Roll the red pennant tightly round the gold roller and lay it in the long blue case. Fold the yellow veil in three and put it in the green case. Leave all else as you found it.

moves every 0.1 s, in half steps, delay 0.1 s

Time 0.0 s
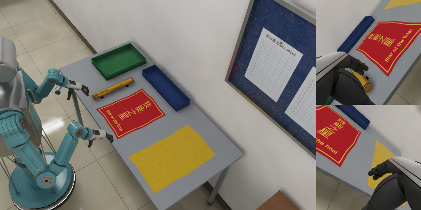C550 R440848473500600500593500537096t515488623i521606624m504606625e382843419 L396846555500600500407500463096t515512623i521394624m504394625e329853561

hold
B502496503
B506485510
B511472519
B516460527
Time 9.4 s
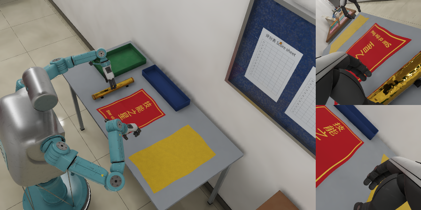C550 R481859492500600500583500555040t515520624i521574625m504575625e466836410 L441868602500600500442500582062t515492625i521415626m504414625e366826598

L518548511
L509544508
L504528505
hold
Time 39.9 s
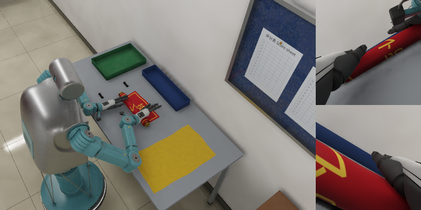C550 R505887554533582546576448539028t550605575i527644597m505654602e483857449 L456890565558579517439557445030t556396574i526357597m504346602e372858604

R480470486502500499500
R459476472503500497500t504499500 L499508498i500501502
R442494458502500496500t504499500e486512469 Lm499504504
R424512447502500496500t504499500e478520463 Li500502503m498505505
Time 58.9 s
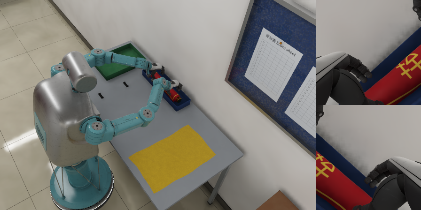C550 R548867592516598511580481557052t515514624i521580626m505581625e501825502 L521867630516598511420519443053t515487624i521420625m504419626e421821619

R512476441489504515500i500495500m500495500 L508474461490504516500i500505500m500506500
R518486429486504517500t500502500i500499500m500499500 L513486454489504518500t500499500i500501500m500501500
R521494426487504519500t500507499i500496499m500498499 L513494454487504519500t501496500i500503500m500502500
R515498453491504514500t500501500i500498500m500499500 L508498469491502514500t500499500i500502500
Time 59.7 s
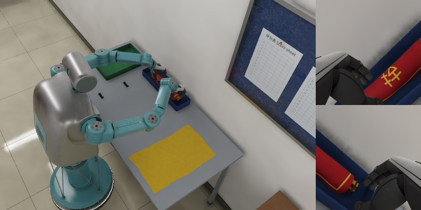C550 R552861574500600500584500555036t515522624i521571625m504574625e508821492 L523861618500600500416500445038t515480624i521427625m504426625e430815612

Lm500498500
hold
B498496500
B496488500
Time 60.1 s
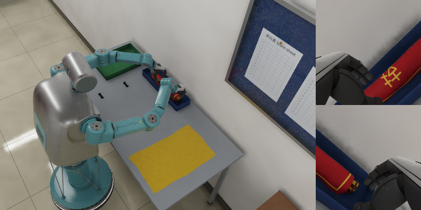C550 R552861574500600500584500555040t515519625i521574625m504574625e508821491 L523861618500600500416500445039t515480625i521426625m504426625e430815612

L500498497 B493479500
B489471501
B486464501
B484457501
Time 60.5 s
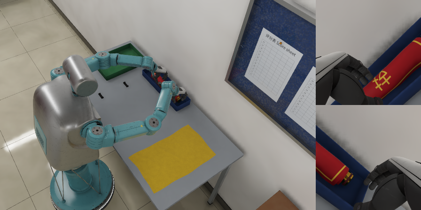C550 R554861566500600500584500555040t515519625i521574625m504574625e510821483 L525861610500600500416500445040t515480625i521426625m504425625e432815604

B482451501
B480446501
B479443501
B478440501
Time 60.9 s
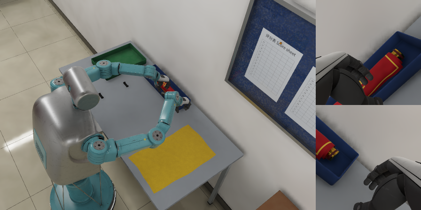C550 R559861544500600500583500555040t515519625i521574625m504574625e515821462 L530861588500600500417500445040t515480625i521426625m504425625e436815582

B477437501
B476436501
B476436502
B477437502
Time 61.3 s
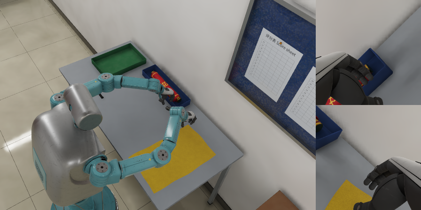C550 R565861516500600500583500555040t515519625i521574625m504574625e522821433 L536861560500600500417500445040t515480625i521426625m504425625e443815553

B478440501
B479444501
B480448501
B483453501
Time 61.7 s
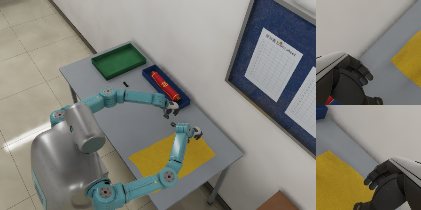C550 R572861489500600500583500556040t515519625i521574625m504574625e528821406 L543861532500600500417500444040t515480625i521426625m504425625e449815525

B485459501
B488466501
R498500501 B490474500
B493482500
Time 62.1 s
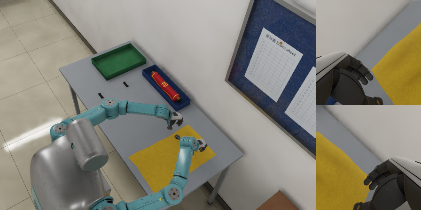C550 R576861470500600500583500556040t515519625i521574625m504574625e533821387 L547861513500600500417500444040t515480625i521426625m504425625e453815506

B496491500
hold
hold
hold
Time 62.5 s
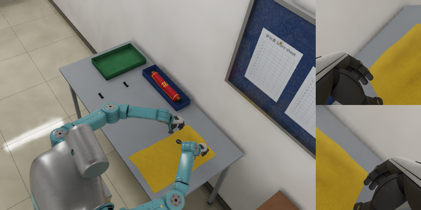C550 R577861465500600500583500556040t515519625i521574625m504574625e534821382 L548861508500600500417500444040t515480625i521426625m504425625e454815501

hold
hold
hold
R499524498 L499524498
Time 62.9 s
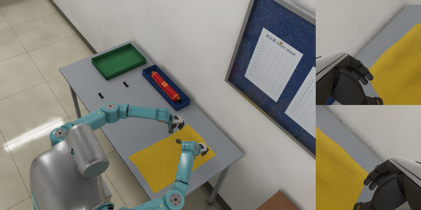C550 R577861465500600500583500556040t515519625i521574625m504574625e534821382 L548861508500600500417500444040t515480625i521426625m504425625e455815501

R497548497 L497548497
R497562497 L497560497
R496558498 L497558497
R496552498 L496552495
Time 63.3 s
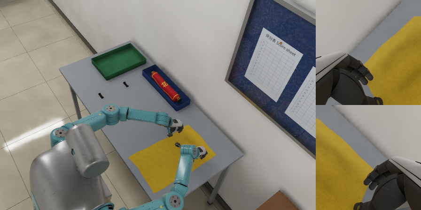C550 R577871464500600500583500556040t515519625i521574625m504574625e534825381 L547871508499600500417499444040t515480625i521426625m504425625e454820501

R496546498 L497548497
R499538498 L499540498
R499532498t500504500i500498501m500498501 L499532498t500496500i500502500m500503500
R497518497t500506500i500496501m500496501 L496516498t500494500i500504500m500505500
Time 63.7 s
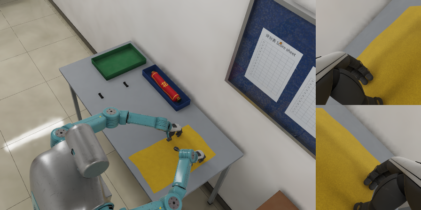C550 R576880464500600500583500556040t515519625i521574625m504574625e532831381 L547880507500600500417500444039t515480625i521426625m504426625e454825499

R493508495t500506500i500495500m500496500 L493508495i500504500
R495510494t500506500i500493500m500495500 L495508497t501495500i500504500m500505500
R495510494t500505500i500493500m500495500 L493508498t501495500i500504500m500505500
R495508494t500505500i500494500m500495500 L493508498i500504500
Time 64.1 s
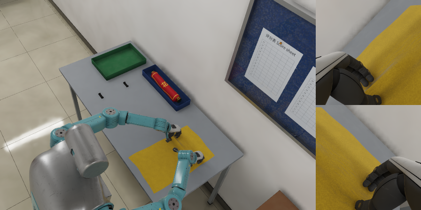C550 R575880463500600500583500556027t515526625i521567626m504569625e532831379 L546880506500600500417500444027t515474624i521431625m504432625e453826500

R495510494t500505500i500493500m500495500 L492508497t500496500i500504500m500505500
R495510494t500505500i500493500m500495500 L493508495t500496500i500504500m500505500
R493508492t500504500i500493500m500495500 L493508495t500497500i500504500
R493510492t501505500i500493500m500495500 L492508497t500497500i500504500m500505500
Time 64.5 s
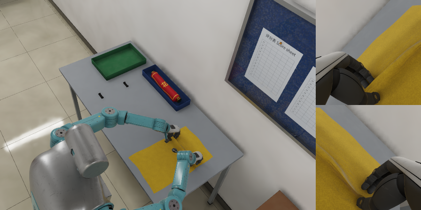C550 R574880462500600501583499556016t515531625i521561626m504563625e533832378 L545880505500600500417500444018t515469624i521436625m504437625e452826501

R495510494t500505500i500493499m500495500 L492508497t500497500i500504500m500505500
R496510495t500504500i500493499m500495500 Lt500497500i500504500
Rt500505500i500493499m500495500 Lt500497500i500504500m500504500
Rt500505500m500495500 Li500504500m500504500
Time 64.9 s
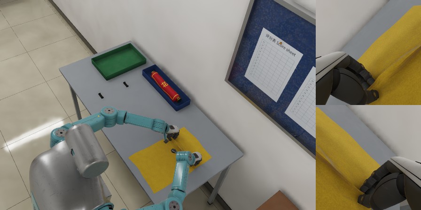C550 R573880462500600500583499556004t515536625i521553625m504557625e533832377 L544880505500600500417500444009t515465624i521441625m504442625e451826502

Rt500505500i500495499m500495500 Lt500497500i500504500m500504500
Rt500503500m500494500 Lt500496500i500504500m500505500
Rt500501500m500494500 Li500504500m500505500
R502510499t500501499m500494500 Lt500495500i500504500m500505500
